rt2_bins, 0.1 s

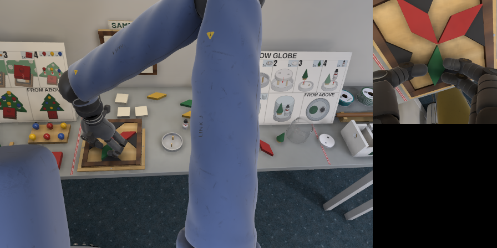R 499 179 26, 0 -5 -100, -9 -99 5, 26, tips 0 -25 158, 15 23 160, -15 24 160. Base. Camera 78 -155 859, 59 8 -80, 23 -97 7

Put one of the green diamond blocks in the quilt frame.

0 128 128 128 128 128 128 208 128 125 129 128 131 129 128 131 129 128 128 128
